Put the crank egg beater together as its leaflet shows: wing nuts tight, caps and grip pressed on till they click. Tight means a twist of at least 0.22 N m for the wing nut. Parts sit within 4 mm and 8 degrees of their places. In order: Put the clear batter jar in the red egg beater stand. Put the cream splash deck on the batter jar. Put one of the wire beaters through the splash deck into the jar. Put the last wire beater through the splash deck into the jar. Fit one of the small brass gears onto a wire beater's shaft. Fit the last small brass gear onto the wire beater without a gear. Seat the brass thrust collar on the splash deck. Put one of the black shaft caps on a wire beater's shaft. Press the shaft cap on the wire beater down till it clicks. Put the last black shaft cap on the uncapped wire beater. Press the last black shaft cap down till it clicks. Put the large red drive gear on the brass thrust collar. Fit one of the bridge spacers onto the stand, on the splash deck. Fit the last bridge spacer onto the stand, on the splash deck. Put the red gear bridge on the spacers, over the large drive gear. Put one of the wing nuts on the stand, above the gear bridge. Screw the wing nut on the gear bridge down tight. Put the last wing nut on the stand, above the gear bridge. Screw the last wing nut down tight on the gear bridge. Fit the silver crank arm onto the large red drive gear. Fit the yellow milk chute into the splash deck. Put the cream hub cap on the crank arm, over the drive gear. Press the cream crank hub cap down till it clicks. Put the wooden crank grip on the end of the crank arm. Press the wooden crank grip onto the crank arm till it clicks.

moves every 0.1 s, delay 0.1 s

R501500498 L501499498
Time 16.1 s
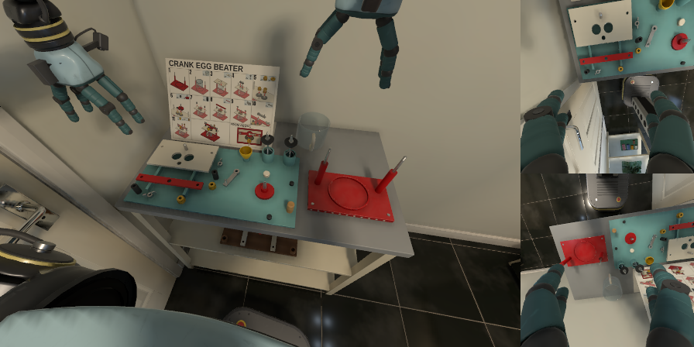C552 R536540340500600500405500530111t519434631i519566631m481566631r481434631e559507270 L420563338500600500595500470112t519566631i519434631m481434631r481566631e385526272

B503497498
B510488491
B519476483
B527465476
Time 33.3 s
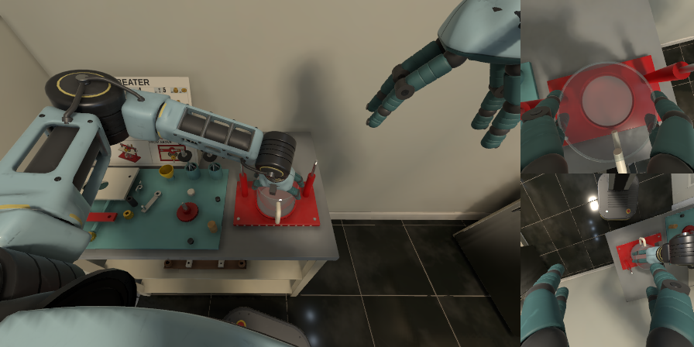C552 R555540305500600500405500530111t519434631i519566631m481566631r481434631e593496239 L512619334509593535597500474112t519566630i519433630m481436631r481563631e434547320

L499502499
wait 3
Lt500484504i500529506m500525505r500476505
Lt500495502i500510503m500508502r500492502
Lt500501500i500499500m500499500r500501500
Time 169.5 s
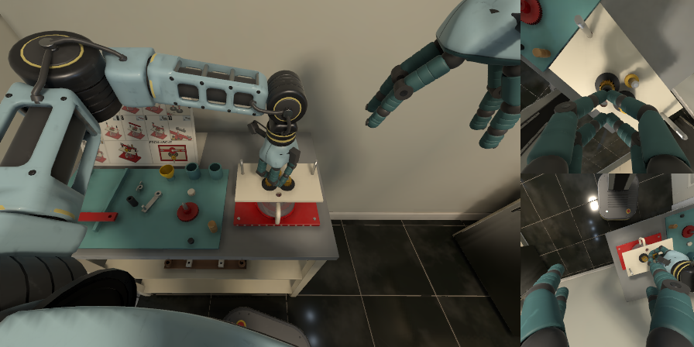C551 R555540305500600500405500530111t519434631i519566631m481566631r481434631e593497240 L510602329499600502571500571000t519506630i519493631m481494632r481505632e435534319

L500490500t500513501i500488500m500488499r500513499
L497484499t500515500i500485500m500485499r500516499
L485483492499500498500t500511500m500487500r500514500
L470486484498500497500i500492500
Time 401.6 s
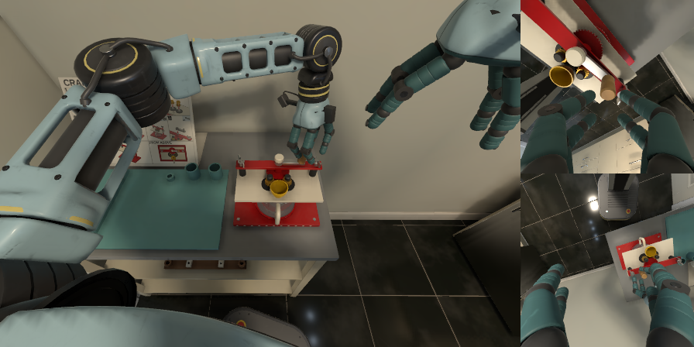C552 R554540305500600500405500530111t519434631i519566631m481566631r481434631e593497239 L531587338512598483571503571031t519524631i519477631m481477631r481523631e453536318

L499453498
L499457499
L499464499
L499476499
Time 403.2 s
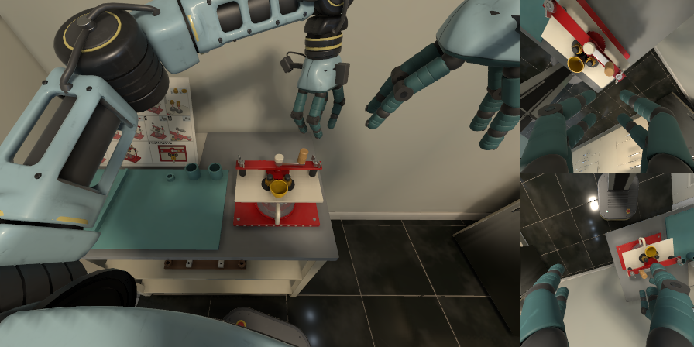C552 R554540305500600500405500530111t519434631i519566631m481566631r481434631e593497239 L530568338512598483571504571031t519524631i519477631m481477631r481523631e455528316

done
